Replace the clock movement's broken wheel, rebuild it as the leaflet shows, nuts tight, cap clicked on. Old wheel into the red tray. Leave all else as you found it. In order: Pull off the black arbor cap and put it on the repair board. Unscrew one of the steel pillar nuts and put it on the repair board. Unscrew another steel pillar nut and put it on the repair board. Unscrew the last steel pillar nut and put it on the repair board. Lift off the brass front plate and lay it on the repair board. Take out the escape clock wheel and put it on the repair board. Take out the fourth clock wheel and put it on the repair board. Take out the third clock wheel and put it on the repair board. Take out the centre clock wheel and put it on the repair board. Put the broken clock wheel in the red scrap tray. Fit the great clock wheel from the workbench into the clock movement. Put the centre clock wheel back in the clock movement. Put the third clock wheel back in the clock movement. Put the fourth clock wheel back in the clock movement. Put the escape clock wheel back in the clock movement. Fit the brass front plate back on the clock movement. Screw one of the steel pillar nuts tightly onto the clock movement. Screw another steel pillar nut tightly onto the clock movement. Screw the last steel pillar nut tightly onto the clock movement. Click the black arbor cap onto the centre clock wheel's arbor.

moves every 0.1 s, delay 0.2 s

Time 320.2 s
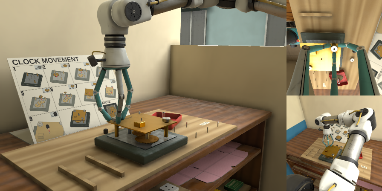C512 R480558437500600500448500586031t500478699i519511700m481511700e566465464

R500500498500425500500e501516507
R501500499500425500500
R500499499501425500500
R500499499501425500500e499516505
R500499499500425500500
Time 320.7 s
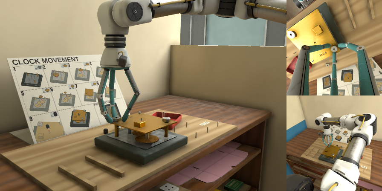C512 R480558437500600500400500498031t500478699i519511700m481511700e566472467

R500499499500424499500e500511503
R500499498500424500500
R500499498501424500500
R500500498500425500500e500512503
R500500499500425500500
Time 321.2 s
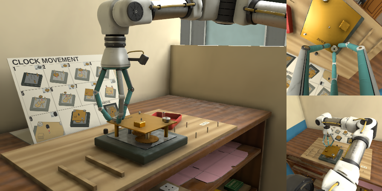C512 R480558437500600500453500412031t500478699i519511700m481511700e566477469

R500500499500425500500e500508502
R500499499501425500500
R501499499501425500500
R501499498500425500500e499511502
R500500499500424500500
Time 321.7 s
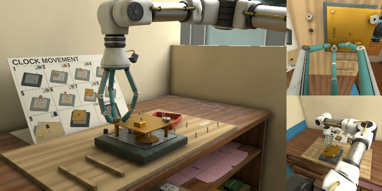C512 R480558437500600500554500416031t500478699i519511700m481511700e566481469

R500499499500424500500e499508501
R500499499500437500500
R500499498500460500500
R500500498
hold
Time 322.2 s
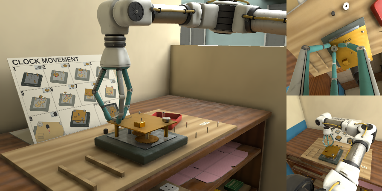C512 R480558437500600500600500500031t500478699i519511700m481511700e566484470

hold
R500499499
Rt500502500i497499500m503498500
Rt500505500i495497500m505497500
Rm505497500
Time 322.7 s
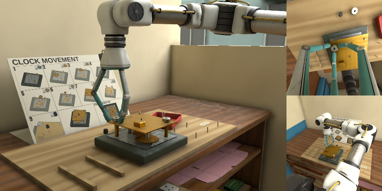C512 R480558437500600500600500509030t500479699i519511700m481511700e566484470

Rt500505500i495497500m505497500
Rt500505500i499499500m501500500
Rt500504498i493496497m507496497
Rt500513495i482489492m519490492
Rt500521491i471483486m530483486
R500499499501502500500t500524491i469482485m532483485
R500499499501516500500t500523491
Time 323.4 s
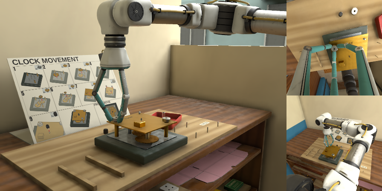C512 R480558437500600500600500509019t500485699i514508699m486507699e566484470

R501498499501534500500e500496499
R501499499500553500500
R501499499500565500500e501492499
R501499499500572500500
R501499499500575500500
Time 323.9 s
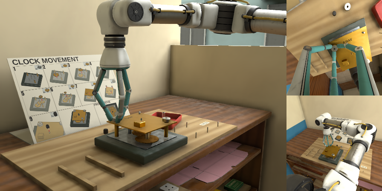C512 R480558436500600500596500471017t500485698i514508699m487507699e566483470

R501498499500576500500e500491498
R501498499500576500500
R501498498501576500500
R501499498501576500500e498490496
R501499498500576500500
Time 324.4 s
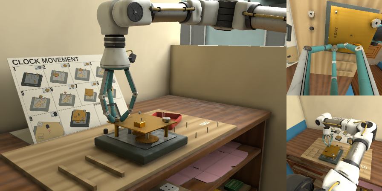C512 R480558437500600500523500403017t500485698i514508699m487507699e566479469

R501498498500576500500e499488496
R501499498500575500500
R501499497500575500500t500522492i468482485m531485486e498488495
R501498497500576500500
R501498497500574500500e500486495
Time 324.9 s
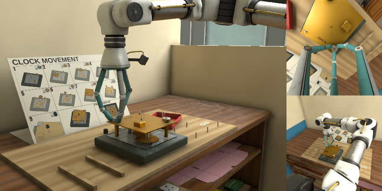C512 R480558437500600500426500433017t500485698i514508699m487507699e566474468

R500498497500563500500
R500498497500550500500
R500498497500540500500
R500498498500536500500
R500498498500534500500e499494497
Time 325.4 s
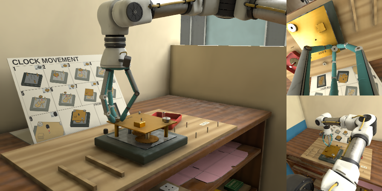C512 R480558437500600500401500516017t500485698i514508699m487507699e566470466

R499499498501534500500
R499499498501534500500
R499498497500534500500i468484485m530484485
R499498498500533501500
R499498498500533501500e499493497
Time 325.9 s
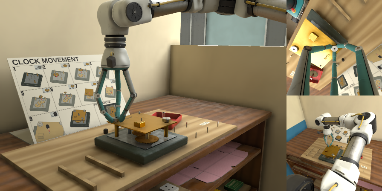C512 R480558437501600500421500561017t500485698i515507699m488508699e566467465

R499498498500534501500
R499498498500533500500i466486485
R498498498500527500500m528482486
R498498498500520500500
R498498498500515500500i465488485m526480486
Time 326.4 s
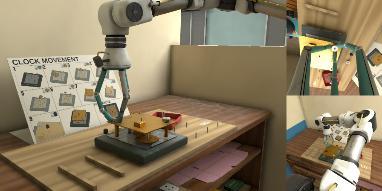C512 R481558437500600500456500590018t500486698i516506699m490509699e566464464

R499498499501512501500
R500499499501511500500t501518493i469492487m524479487e499496497
R501499499500512500500t501514496i475496491m519481491
R500499499500518500500t501514496i474497491m519480490
R501499499500525500500t501516495i471496489m522477488
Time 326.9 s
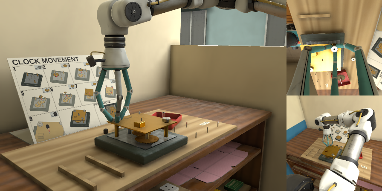C512 R480558436500600500476500597017t500486698i514504699m488511699e565463462

R501499499500531500500t501519493i468495487m525475486
R501499499500532500500t501521492i465495485m527472484e499494496
R501499499500527500500t501521492i464497485m525470484
R501499499501520500500t501521492i463499485m523468484
R501499499501515500500t501521492i462501485m522467484
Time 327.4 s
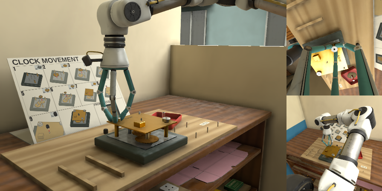C512 R480558436500600500512500599017t500486698i514502698m490513699e565460461

R501499499500500500500t501521492i462502485m521466484
R501499499t501521492i462503485m521465484
Rt501520492i461503485m521464483
Rt501521492i462503485m521463483
hold
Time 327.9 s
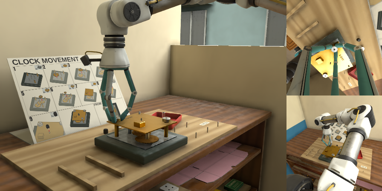C512 R480558437500600500521500598017t500486698i513502698m489512699e565460461

Rt501518494i467497487m524471485
R502499498500499500500t500508498i486498496m512487495
R502499498500498500500t500499500i501500500m502502500
R501499498500497500500m500502500
R501500499500496500500t500499500i501502500m499502500
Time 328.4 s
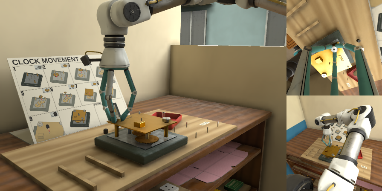C512 R480558437500600500520500598018t500485698i514503699m487510700e565460461

R500500499500496500500t500498500m498501500
R500500499500496500500t500496500i502503500m497501500
R500499498t500493500i505507500m495501500
R500498498i505508500m494500500
R500493498t500497501i503505500m495499500
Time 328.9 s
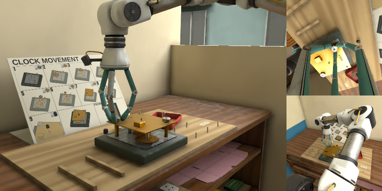C512 R480558437500600500515500599025t500481699i517505699m485513700e565461462

R500487499m498499500
R500482502500492500500m500499500
R500479508501482500500i499500500e503498502
R500482519501467500500e507503507
R498486532500454500500e506511511
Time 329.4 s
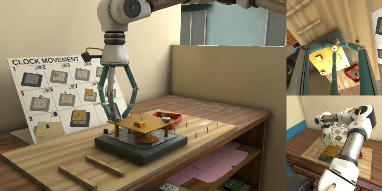C512 R480554437500600499510501599035t500477700i521511699m479512700e566460462

R499493543500445500500e509518516
R498497549500440500500
R499500549500439500500
R498501548501439500500
R498504545501443500500e503522510
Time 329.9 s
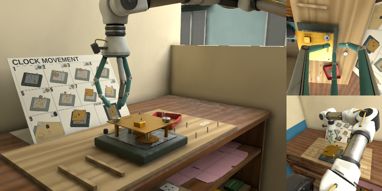C512 R479550452500600500446500584034t500477700i520511699m480512700e570466468

R499508540501447500500e500519507
R499513534501452500500
R499518528501455500500
R499524522501456500500
R500529516500456500500e497523504
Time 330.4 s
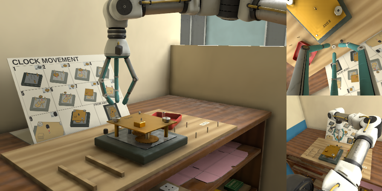C512 R478553469500600500403500523034t500477700i520511699m480512700e571474471

R500533509500457500500
R500535504501460500500
R500531501501470500500
R500525499501482500500
R500514499
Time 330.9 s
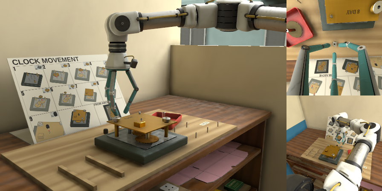C512 R478566475500600500407500465034t500477700i520511699m480512700e570483473

R500507498
hold
hold
hold
R500503498
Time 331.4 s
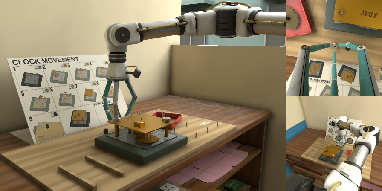C512 R478571475500600500411500455034t500477700i520511699m480512700e570486473

R500507498
R500511498
R500513498
R500512498
R500510498
hold
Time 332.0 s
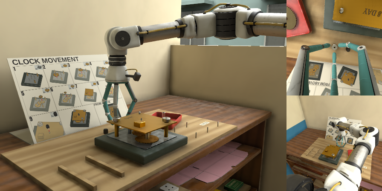C512 R478575475500600500411500455034t500477700i520511699m480512700e569488473

hold
hold
hold
Rt500505500i496498500m505497499
hold
Rt500505500m505497500
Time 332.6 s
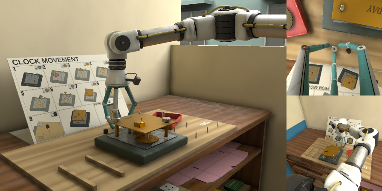C512 R478577475500600500411500455032t500478700i520511699m480512700e569489473

Rt500505500i496498500m504498500
Rt500505500m503498500
Rt500501500i496498500m500499500
Rt500503499i497498499m504497499
Rt500507497i492495497m510494496
Rt500507498i494496498m509495497
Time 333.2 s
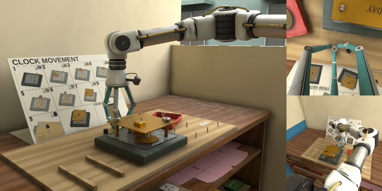C512 R478577475500600500411500455022t500484700i515509700m485509700e569489473

Rt500506498i494497498
hold
Ri493497497
hold
hold
